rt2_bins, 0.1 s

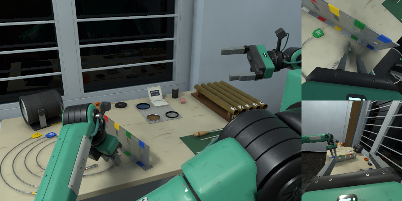R 527 -14 276, 36 93 -7, 86 -30 41, 110. L 518 376 28, 30 -40 -87, -80 -60 -1, 30. Camera -188 532 528, 85 -34 -40, -37 -93 0

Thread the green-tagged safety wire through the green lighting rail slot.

0 128 128 128 128 128 128 0 125 132 128 128 128 114 186
